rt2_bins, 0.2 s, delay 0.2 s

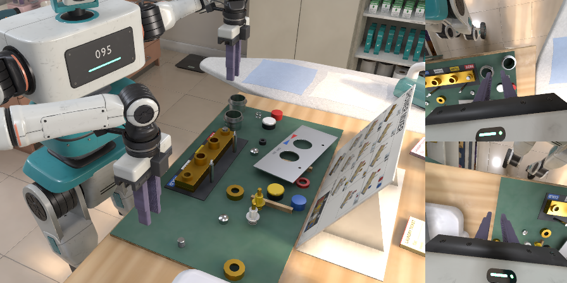R 448 -169 131, -1 0 -100, -21 98 0, 27. L 249 400 169, 1 -1 -100, -21 98 -1, 26. Base. Camera 944 -594 762, -50 65 -57, 79 62 0

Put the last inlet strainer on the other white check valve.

0 138 143 106 128 128 128 201 128 128 128 128 128 128 202 128 128 128
